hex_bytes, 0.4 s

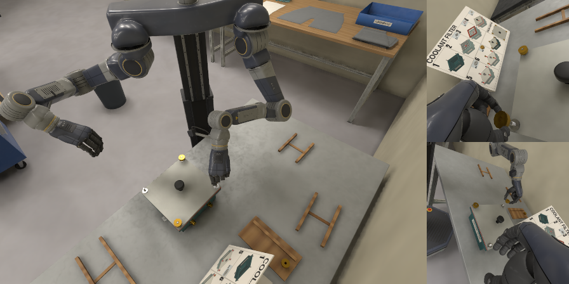R -469 595 498, -1 100 0, 100 1 -4, 40, tips 15 19 124, 21 74 126, 4 74 125, -13 75 122, -28 76 109. L -30 751 449, 0 100 0, 9 0 100, 13, tips 15 -27 124, 16 -65 125, 6 -45 62, -10 -43 56, -22 -42 51. Base. Camera 916, -4 76 65, 100 5 0

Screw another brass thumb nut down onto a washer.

80080080080080080095E8008008008008008008008008008008008008008008008047F488D800800800FFF800800800800800800800800800800800800800800800800800800
